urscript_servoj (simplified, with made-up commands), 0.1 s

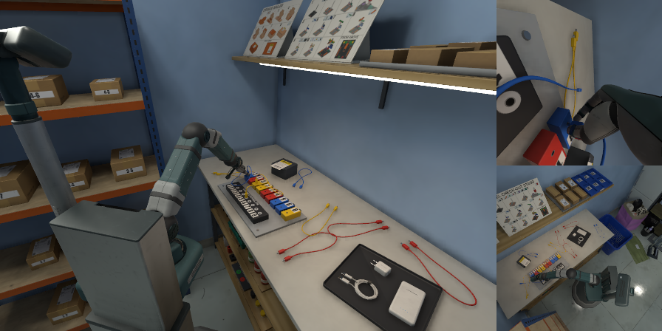R joints 5 46 89 -8 -58, 774 -81 63, 41 -55 -73, 79 61 -2, 2, tips 16 34 124, 16 58 125, 7 45 63. Torso joints 603. Base. Camera -438 -438 742, 86 25 -45, 26 -96 -3
servoj([0.0847, 0.7950, 1.5453, -0.1322, -1.0158])
rq_move(249)
set_thumb([0.016, 0.034, 0.124])
set_index([0.016, 0.058, 0.125])
set_middle([0.007, 0.045, 0.063])
set_torso([0.603])
set_base([0.000, 0.000, 0.0000])

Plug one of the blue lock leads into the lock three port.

servoj([0.0843, 0.8014, 1.5435, -0.1359, -1.0156])
rq_move(254)
set_thumb([0.017, 0.040, 0.123])
set_index([0.016, 0.053, 0.123])
set_middle([0.006, 0.045, 0.063])
